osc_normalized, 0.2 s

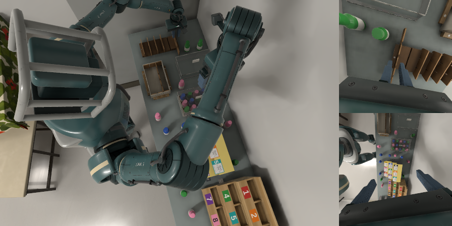R 426 -136 1399, -1 0 -100, 99 10 -1, 110. L 562 361 880, 0 -1 -100, -98 20 0, 19. Base. Camera 171 -325 1973, 12 25 -96, 89 -46 0

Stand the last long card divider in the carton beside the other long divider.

[0.000, 0.000, 0.000, 0.000, 0.000, 0.000, -1.00, -0.006, 0.003, -0.010, 0.000, 0.000, 0.000, 0.65, 0.000, 0.000, 0.000]
